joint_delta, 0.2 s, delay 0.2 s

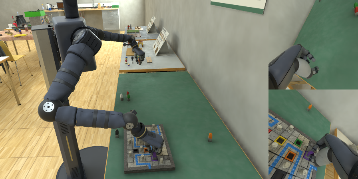R joints -49 30 37 111 43 -41 4, 255 -536 59, 2 -2 -100, 93 -36 2, 2, tips 15 34 124, 16 58 126, 7 45 64, -10 42 56, -22 42 51. L joints 61 48 -69 46 116 -69 -85, 601 399 143, 0 0 -100, -37 93 0, 8, tips 15 -30 124, 15 -64 126, 6 -43 74, -10 -40 66, -21 -39 60. Torso joints 779. Base. Camera -73 -1124 732, 33 82 -46, 92 -39 -3

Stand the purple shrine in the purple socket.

R500500500500500500500501t500498500i500502500m500500500r500500500l501500500 Lt500500500i500500500m500500500r500500500l500500500 B500500500
